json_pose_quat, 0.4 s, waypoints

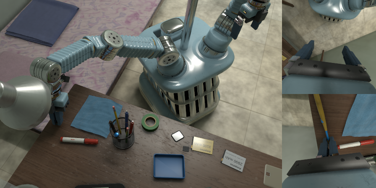R 233 -795 29, 24 -19 -95, 61 79 -1, 9. L 312 -26 176, 0 0 -100, 0 100 0, 94. Camera 754 -735 878, -47 26 -84, 50 87 0
{"right": {"position": [0.233, -0.795, 0.029], "rotation": [0.146, 0.321, 0.934, -0.053], "gripper": 0.009}, "left": {"position": [0.312, -0.026, 0.176], "rotation": [0.001, 0.000, -1.000, -0.001], "gripper": 0.094}}

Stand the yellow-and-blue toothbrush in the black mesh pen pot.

{"right": {"position": [0.239, -0.753, 0.049], "rotation": [0.155, 0.094, 0.983, -0.018]}, "left": {"rotation": [0.000, 0.000, -1.000, 0.000]}}
